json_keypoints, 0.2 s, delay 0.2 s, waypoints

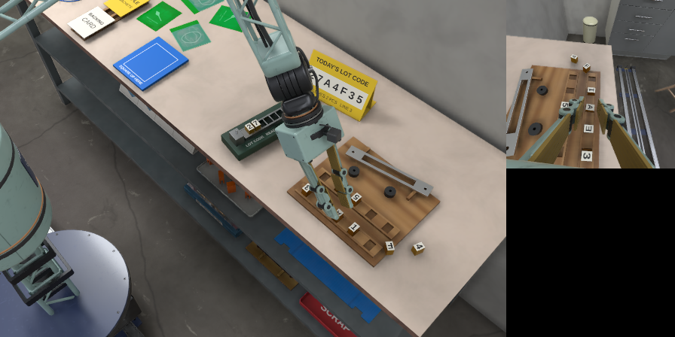R 633 -623 892, -2 -55 -84, -100 4 0, 35. Base. Camera 67 -990 1986, 37 44 -82, 74 -67 -3
{"arm": {"points": [635.0, -557.5, 992.3, 660.2, -623.9, 891.8, 605.6, -621.9, 891.7]}, "base": [0.0, 0.0, 0.000]}

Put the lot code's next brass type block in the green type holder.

{"arm": {"points": [633.7, -556.0, 982.7, 658.9, -622.4, 882.1, 604.3, -620.3, 881.9]}, "base": [0.2, 0.4, 0.000]}
